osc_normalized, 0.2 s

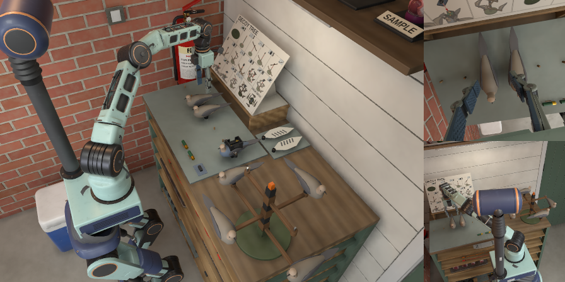R 554 379 152, 1 -1 -100, 10 -99 2, 68. Base. Camera 35 -785 1092, 30 63 -72, 90 -43 0

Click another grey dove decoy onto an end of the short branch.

[-0.038, 0.095, -0.103, 0.016, 0.002, -0.114, 0.02, 0.000, 0.000, 0.000]
